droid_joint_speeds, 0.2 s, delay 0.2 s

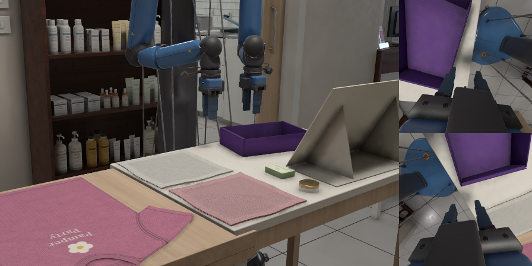R joints -21 -18 123 -2 -103 -56, 313 -133 889, 5 -2 -100, 97 -22 5, 44. L joints -36 -12 117 0 -106 -54, 306 53 887, 0 1 -100, -100 0 0, 45. Torso joints 759. Base. Camera 1690 -1089 1272, -80 53 -26, 55 84 2

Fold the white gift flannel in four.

[0.09, -0.02, 0.00, 0.08, -0.02, -0.42, 0.54, 0.00, 0.00, 0.00, 0.00, 0.00, 0.00, 0.52, 0.000, 0.000, 0.000, 0.00]
